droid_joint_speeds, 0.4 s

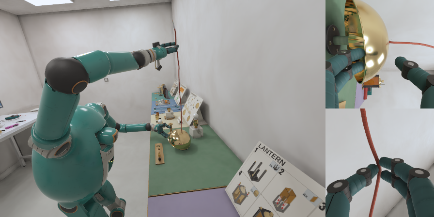R joints 146 58 -98 98 21 -29 33, 555 50 711, 78 59 22, -63 75 20, 1, tips 0 -11 147, 12 7 148, -12 8 148. L joints 6 43 2 91 -39 40 -98, 506 318 114, 75 -66 7, -5 4 100, 46, tips 0 32 146, 12 -31 147, -12 -32 147. Torso joints 475. Base. Camera 453 -738 643, 1 95 -30, 99 -5 -10

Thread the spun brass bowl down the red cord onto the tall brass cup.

[0.00, 0.00, 0.00, 0.00, 0.00, 0.00, 0.00, 1.00, 0.000, 0.000, 0.000, 0.000, 0.000, 0.000, 0.000, 0.000, 0.000, 0.00, 0.08, -0.05, 0.05, -0.04, -0.08, 0.08, 0.49, 0.000, 0.015, 0.000, 0.000, -0.015, 0.000, 0.000, -0.013, 0.000, 0.000, 0.000, 0.000, 0.000]
